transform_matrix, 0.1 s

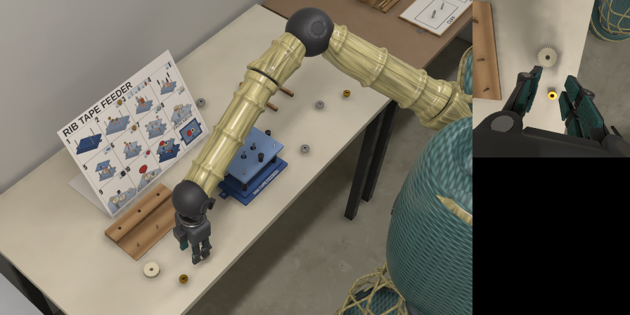R 621 306 92, 2 -1 -100, -92 40 -2, 40. Base. Camera 154 985 1486, 28 -56 -78, -89 -46 0
matrix: -0.400 -0.916 0.018 0.621 -0.917 0.400 -0.014 0.306 0.006 -0.023 -1.000 0.092; gripper: 0.040
base: 0.000 0.000 0.000

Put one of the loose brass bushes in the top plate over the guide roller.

matrix: -0.400 -0.917 0.013 0.624 -0.917 0.400 -0.007 0.347 0.001 -0.015 -1.000 0.075
